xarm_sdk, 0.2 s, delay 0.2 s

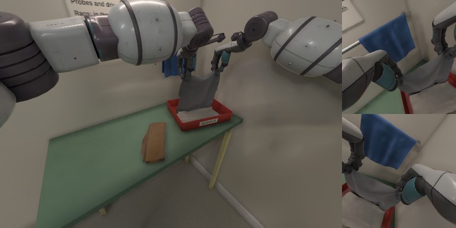R 862 -468 255, 16 6 -98, 99 4 16, 1, tips 22 51 152, 30 71 153, 6 73 154. L 854 -286 249, 17 -12 -98, -98 -4 -17, 0, tips 22 -49 152, 30 -68 154, 6 -70 154. Base. Head -17 33. Camera 266 -26 437, 80 -25 -54, -29 -96 0
right.set_servo_cartesian([861.8, -468.1, 255.0, 170.5, -3.1, 92.8])
right.set_gripper_position(7)
right.move_thumb(22.2, 50.6, 151.6)
right.move_index(29.7, 71.1, 153.4)
right.move_middle(6.2, 72.9, 153.7)
left.set_servo_cartesian([853.9, -286.2, 248.8, -170.1, -7.0, -89.2])
left.set_gripper_position(2)
left.move_thumb(21.8, -48.5, 152.0)
left.move_index(29.6, -68.4, 154.1)
left.move_middle(5.7, -70.1, 153.6)
base.move(0.0, 0.0, 0.0)
head.move(-17.0, 33.0)

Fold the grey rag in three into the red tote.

right.set_servo_cartesian([842.5, -469.2, 236.9, 171.6, -3.0, 92.8])
right.set_gripper_position(4)
right.move_thumb(22.5, 51.8, 151.3)
right.move_index(29.7, 71.0, 153.2)
right.move_middle(6.3, 73.2, 153.6)
left.set_servo_cartesian([833.7, -286.8, 231.0, -171.7, -7.0, -89.0])
left.set_gripper_position(0)
left.move_thumb(22.2, -50.9, 151.3)
left.move_index(30.1, -66.5, 153.5)
left.move_middle(5.7, -70.5, 153.4)
base.move(-0.1, 0.0, 0.0)
